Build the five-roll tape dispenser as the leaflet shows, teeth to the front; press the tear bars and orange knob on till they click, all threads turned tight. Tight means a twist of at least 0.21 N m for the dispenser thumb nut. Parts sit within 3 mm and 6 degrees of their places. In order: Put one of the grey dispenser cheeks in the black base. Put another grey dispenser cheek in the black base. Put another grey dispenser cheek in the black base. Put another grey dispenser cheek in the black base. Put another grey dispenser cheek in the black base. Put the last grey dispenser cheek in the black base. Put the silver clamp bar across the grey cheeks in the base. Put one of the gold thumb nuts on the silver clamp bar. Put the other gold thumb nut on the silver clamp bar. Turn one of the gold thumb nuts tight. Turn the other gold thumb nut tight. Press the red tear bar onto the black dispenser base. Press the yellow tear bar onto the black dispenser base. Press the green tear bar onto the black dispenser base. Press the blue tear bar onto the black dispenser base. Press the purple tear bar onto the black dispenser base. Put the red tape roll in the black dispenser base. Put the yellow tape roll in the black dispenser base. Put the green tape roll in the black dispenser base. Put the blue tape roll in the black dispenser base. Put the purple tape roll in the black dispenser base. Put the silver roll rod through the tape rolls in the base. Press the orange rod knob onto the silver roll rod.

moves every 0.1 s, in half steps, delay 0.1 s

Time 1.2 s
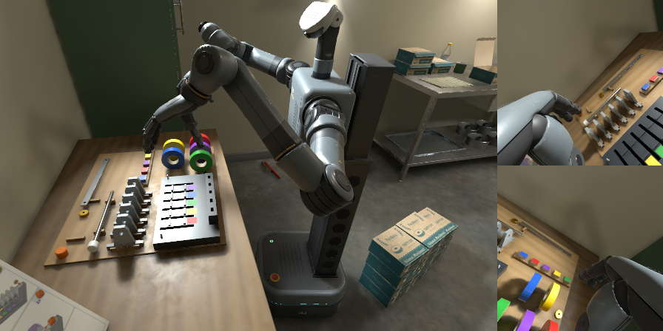C535 R452599508500600500400500500096t517487622i529606624m506607625r482607621e499576591 L457586401499600501600501500096t517513622i529394623m506393625r482393621e543596366

hold
B500500501
B500500505
B500500511
B500500517
B500500522
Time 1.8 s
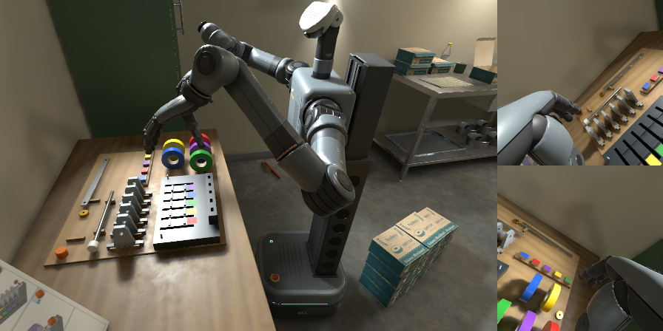C535 R452599507500600500400500499096t517487622i529606624m506607625r482607621e498576590 L458586400499600500600501501096t517513622i529394623m506393625r482393621e545596365

B500500526
R501500498 L501500498 B500500531
B500500536
L503500499 B500500541
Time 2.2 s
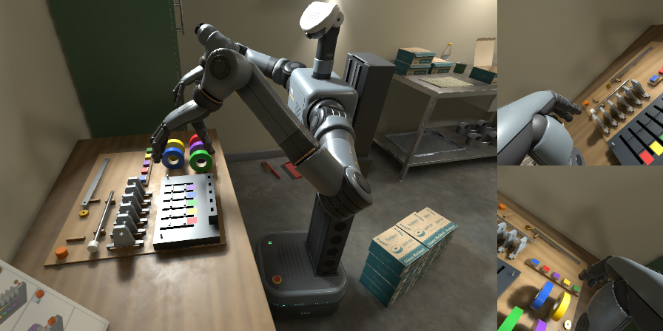C535 R451599497500600500400500491096t517487622i529606624m506607625r482607621e490576584 L466586391499600500600501509096t517513622i529394623m506393625r482393621e555596363

B500500545
B500500549
B500500553
B500500557
